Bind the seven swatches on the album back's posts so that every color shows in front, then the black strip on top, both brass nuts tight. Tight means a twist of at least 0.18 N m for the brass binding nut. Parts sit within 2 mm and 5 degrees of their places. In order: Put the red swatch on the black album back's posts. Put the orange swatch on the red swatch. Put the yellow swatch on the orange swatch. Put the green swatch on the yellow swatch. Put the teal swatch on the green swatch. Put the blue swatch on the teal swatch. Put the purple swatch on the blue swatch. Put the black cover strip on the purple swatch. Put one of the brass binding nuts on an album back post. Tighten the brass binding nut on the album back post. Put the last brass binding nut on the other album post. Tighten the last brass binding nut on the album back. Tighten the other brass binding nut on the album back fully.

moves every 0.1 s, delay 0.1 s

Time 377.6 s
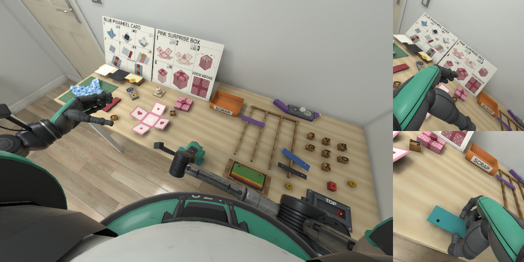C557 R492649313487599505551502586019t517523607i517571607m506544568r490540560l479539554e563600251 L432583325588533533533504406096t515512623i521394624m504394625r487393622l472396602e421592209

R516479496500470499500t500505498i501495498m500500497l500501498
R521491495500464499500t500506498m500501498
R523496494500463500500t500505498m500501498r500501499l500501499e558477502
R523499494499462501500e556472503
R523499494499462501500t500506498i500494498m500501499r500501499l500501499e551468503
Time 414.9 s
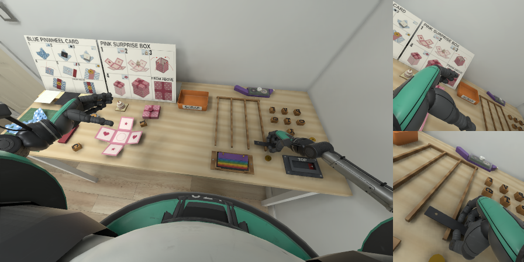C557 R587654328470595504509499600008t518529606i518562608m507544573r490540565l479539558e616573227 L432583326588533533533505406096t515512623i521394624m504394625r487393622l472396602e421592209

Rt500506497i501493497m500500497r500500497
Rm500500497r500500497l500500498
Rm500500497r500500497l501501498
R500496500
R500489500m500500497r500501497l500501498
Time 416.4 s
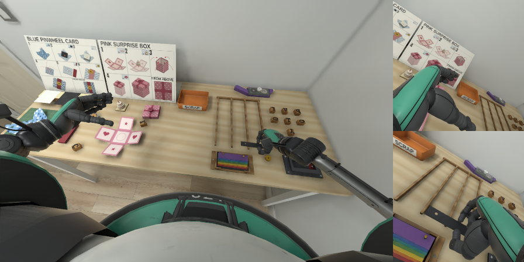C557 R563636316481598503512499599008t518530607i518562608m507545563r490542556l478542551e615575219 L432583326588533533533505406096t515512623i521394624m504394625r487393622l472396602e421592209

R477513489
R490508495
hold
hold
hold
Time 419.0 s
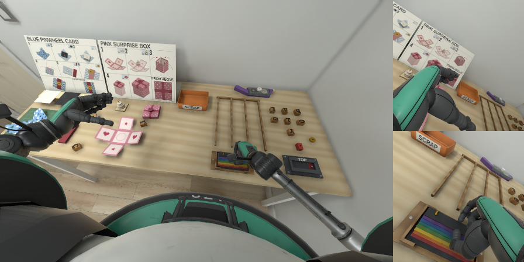C557 R544649312480598504512499599008t517530607i518562608m507545563r489542556l478542551e600589217 L432583326588533533533505406096t515512623i521394624m504394625r487393622l472396602e421592209

Rt500504498i501494497
Rt500501499i500498499
Rt500499500i500501500
Rt500498500
Rt500497500i500502500
Rt500497501i500503500
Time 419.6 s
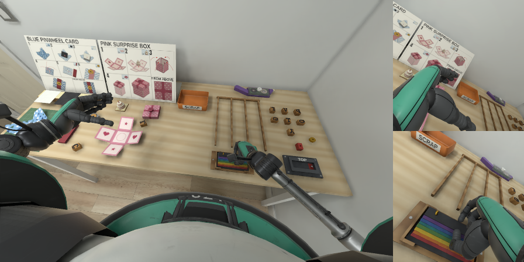C557 R544649312481598503512499599009t518530606i518563608m507545563r489542556l478542551e600589217 L432583326588533533533505406096t515512623i521394624m504394625r487393622l472396602e421592209

Rt500497501
hold
hold
R500499500t500498501
R500496500t499498501
R501485501
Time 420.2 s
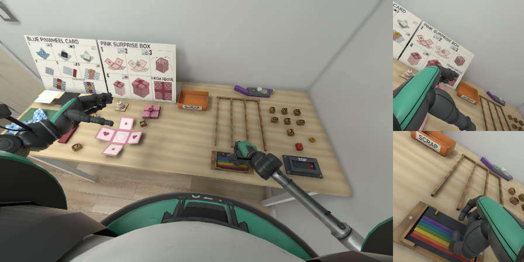C557 R543649312480598503512499599013t518527607i518566608m507545563r489542556l478542551e600589217 L432583326588533533533505406096t515512623i521394624m504394625r487393622l472396602e421592209

R504474501t500501500i500501500m500499504r500498502l500499501e512491504
R512471503t500502499m500499506r500498506l501498505
R520475505i500500499m500500507r500500505l500499503
R516485504t500502499m500500506r500500503l501498504
Rm500500505r500500502l501498503
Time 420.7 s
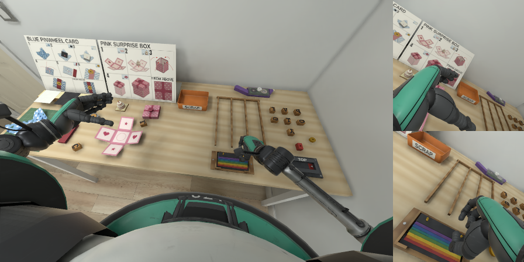C557 R548638313481598504512499599013t517527607i518566608m507544568r490541561l478540555e606584219 L432583326588533533533505406096t515512623i521394624m504394625r487393622l472396602e421592209

Rr500500502
Rm500500502r500500502
Rr500500502l500500501
Rt501497504i499504506m499500505
Rt501487514i500516516m499502521r500499501
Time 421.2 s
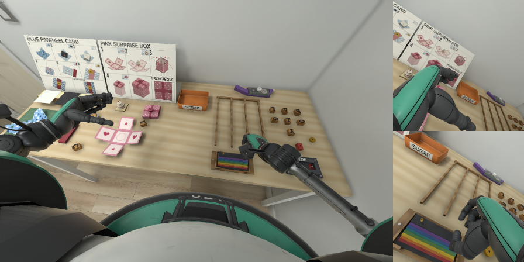C557 R550637313481598503512499599011t517529606i518566608m507544574r490541564l479538558e607583219 L432583326588533533533505406096t515512623i521394624m504394625r487393622l472396602e421592209

Rt500474517i501531516m498523542r500499501
Rt499467512i503533508m500555544r500500501l500501501
Rt500474503i505518501m501553527r500500501
Rt498486499i505505500m502536508
Rt498494499i504503500m501517500
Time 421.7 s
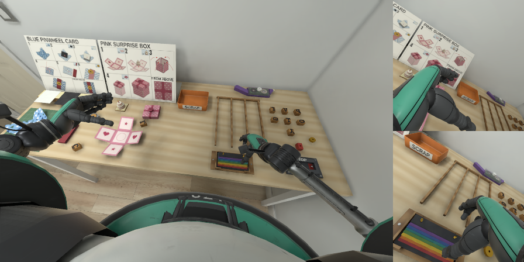C557 R550637313481598503512499599087t517494625i520603625m505590625r490540566l478539559e607583219 L432583326588533533533505406096t515512623i521394624m504394625r487393622l472396602e421592209

hold
hold
R504491501500501500500t500503501i500498501m500497500
R512483503500502499500t500508501i500493501m500491500
R528484507499503498500t499514501i500489500m500489500
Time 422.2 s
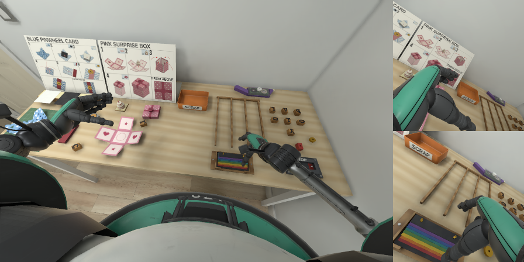C557 R550636313480598504512499599096t516489623i524604625m506606626r490540566l478539559e608583219 L432583326588533533533505406096t515512623i521394624m504394625r487393622l472396602e421592209

R545491511499505498500t499513501i500489500m500489500
R557496514499506497500t500511500i500490500m500488500
R561498515499506496500t500511500i500489500m500488500
R562499515499506496500t500510500i500489500m500488500
R563499515499507496500t500510500i500490500m500488500e515476503
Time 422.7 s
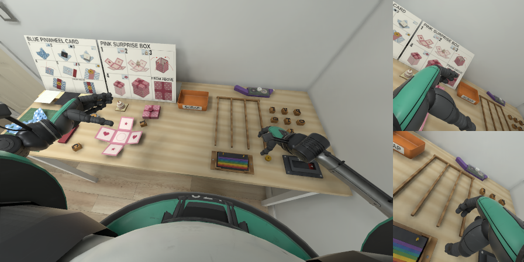C557 R573632319485599503521500598064t515508625i524586626m506587626r490540566l478539559e616572219 L432583326588533533533505406096t515512623i521394624m504394625r487393622l472396602e421592209

R563499515499507496500t500509500i500489500m500488500
R563499515499507496500t500509500i500495500m500494500
R563500515499507496500t500503500i500495500m500496500
R563499515499507496500t500500499i500498500m500499500
R563499515499507496500t500503499i500496499m500497499
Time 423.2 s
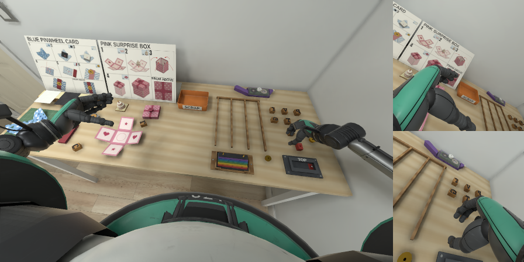C557 R605632327492600503532500595037t515521625i524573626m506572626r490540566l478539559e622563222 L432583326588533533533505406096t515512623i521394624m504394625r487393622l472396602e421592209

R562500515499507496500t500502500i500499500m500499500
R559507514499507497500
R553514512499506497500i500501500m500501500
R540520509499505497500
R526521506499504497500
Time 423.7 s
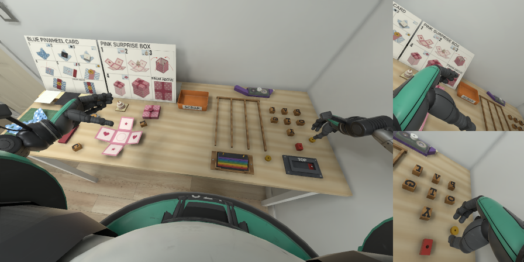C557 R636635334497600501543500590034t515522625i524571626m506571625r490540566l478539559e621565229 L432583326588533533533505406096t515512623i521394624m504394625r487393622l472396602e421592209

R512515503
hold
hold
hold
R500507499
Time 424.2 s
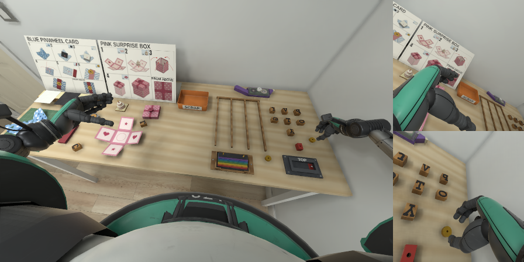C557 R644640336500600500546500589034t515522625i524571625m506571625r490540566l478539559e619569233 L432583326588533533533505406096t515512623i521394624m504394625r487393622l472396602e421592209

R500515499500499500500
R499521498
R499521499
R499518499
R500513500
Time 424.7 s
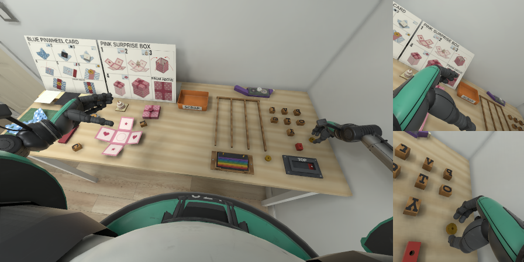C557 R643648335500600500545500589034t515522625i524571625m506571625r490540566l478539559e616572234 L432583326588533533533505406096t515512623i521394624m504394625r487393622l472396602e421592209

R500507500
R500503500
hold
hold
Rt500504500i500498500m500498500
Rt500506500i500495500m500495500
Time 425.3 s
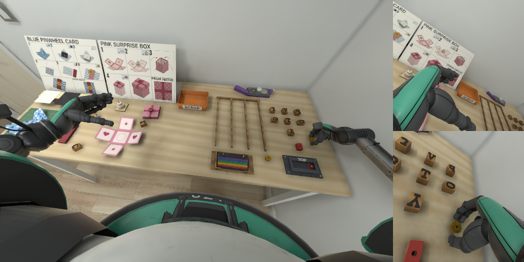C557 R643651335500600500545500589034t515522625i524571625m506571625r490540566l478539559e615574236 L432583326588533533533505406096t515512623i521394624m504394625r487393622l472396602e421592209

Rt500506500
Rt500505500i500495500m500495500
Rt500501500i500498500m500498500
Rt501509498i500496499m500496499r500500499l501500499
Rt501517494i499493498m500493497r500500497l501500497
